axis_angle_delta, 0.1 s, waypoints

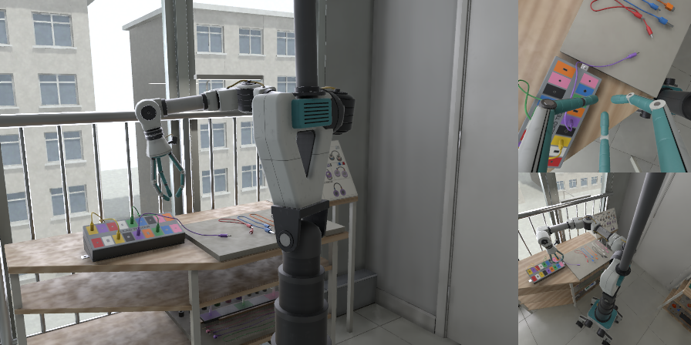R 550 -7 190, -7 -21 -97, -94 35 -1, 27, tips 0 -20 200, 17 10 199, -17 10 200. Base. Camera -628 870 533, 65 -74 -18, -75 -66 -1

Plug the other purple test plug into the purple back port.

position: -3.5 -8.3 -1.3; rotation: -0.50 0.83 0.23 17.3; gripper: 2.7; thumb: 0.0 -0.1 0.0; index: -0.1 -0.1 0.0; middle: 0.0 0.0 0.0
base: 0.0 0.0 0.0
